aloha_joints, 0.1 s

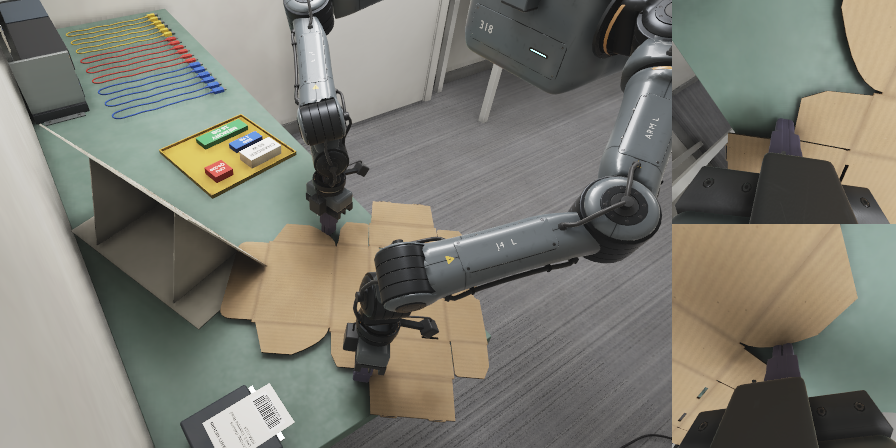R joints 75 18 -104 84 -71 -11 142, 454 -78 832, -2 -1 -100, 26 -97 0, 0. L joints 63 31 -75 60 -70 -24 73, 600 261 834, 14 0 -99, -61 -79 -9, 0. Torso joints 469. Base. Camera 891 581 1622, -41 -59 -70, -84 54 3
[1.093, 0.537, -1.303, 1.051, -1.230, -0.411, 1.277, 0.00, 1.312, 0.311, -1.820, 1.474, -1.234, -0.198, 2.470, 0.00, 0.469, 0.000, 0.000, 0.000]

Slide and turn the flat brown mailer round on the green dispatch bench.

[1.090, 0.539, -1.303, 1.058, -1.244, -0.408, 1.286, 0.00, 1.315, 0.308, -1.822, 1.455, -1.220, -0.210, 2.460, 0.05, 0.469, 0.000, 0.000, 0.000]
